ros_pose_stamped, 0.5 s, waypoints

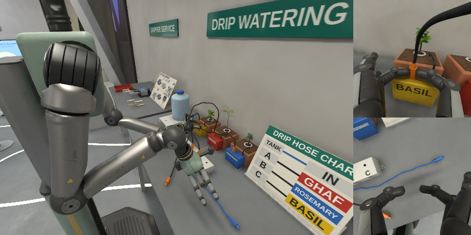R 400 -333 937, 43 -13 -89, -29 -96 0, 28, tips 0 -23 129, 23 103 129, 0 22 130, -23 102 129. L 691 132 887, 98 17 -7, 17 -99 0, 9, tips 0 15 129, 23 -79 145, 0 -12 131, -23 -79 145. Base. Camera 115 -714 1452, 38 80 -46, 90 -44 -3
right_pose: {position: {x: 0.4001, y: -0.3329, z: 0.9370}, orientation: {x: 0.963, y: -0.144, z: 0.227, w: 0.034}}
right_gripper: {position: 0.0277}
right_thumb: {thumb_x: 0.0000, thumb_y: -0.0233, thumb_z: 0.1287}
right_index: {index_x: 0.0230, index_y: 0.1027, index_z: 0.1289}
right_middle: {middle_x: 0.0000, middle_y: 0.0221, middle_z: 0.1302}
right_ring: {ring_x: -0.0230, ring_y: 0.1024, ring_z: 0.1289}
left_pose: {position: {x: 0.6909, y: 0.1323, z: 0.8866}, orientation: {x: -0.730, y: -0.063, z: -0.678, w: 0.056}}
left_gripper: {position: 0.0093}
left_thumb: {thumb_x: 0.0000, thumb_y: 0.0154, thumb_z: 0.1291}
left_index: {index_x: 0.0230, index_y: -0.0789, index_z: 0.1449}
left_middle: {middle_x: 0.0000, middle_y: -0.0116, middle_z: 0.1307}
left_ring: {ring_x: -0.0230, ring_y: -0.0786, ring_z: 0.1446}
base: {forward: 0.0000, left: 0.0000, turn_left: 0.000}

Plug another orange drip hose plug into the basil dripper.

right_pose: {position: {x: 0.3999, y: -0.3329, z: 0.9371}, orientation: {x: 0.963, y: -0.144, z: 0.227, w: 0.034}}
right_thumb: {thumb_x: 0.0000, thumb_y: -0.0233, thumb_z: 0.1288}
right_middle: {middle_x: 0.0000, middle_y: 0.0221, middle_z: 0.1303}
right_ring: {ring_x: -0.0230, ring_y: 0.1021, ring_z: 0.1294}
left_pose: {position: {x: 0.6896, y: 0.1311, z: 0.8856}, orientation: {x: -0.733, y: -0.062, z: -0.675, w: 0.056}}
left_gripper: {position: 0.0109}
left_thumb: {thumb_x: 0.0000, thumb_y: 0.0164, thumb_z: 0.1291}
left_index: {index_x: 0.0230, index_y: -0.0795, index_z: 0.1450}
left_middle: {middle_x: 0.0000, middle_y: -0.0126, middle_z: 0.1309}
left_ring: {ring_x: -0.0230, ring_y: -0.0792, ring_z: 0.1446}
base: {forward: 0.0000, left: 0.0001, turn_left: 0.000}
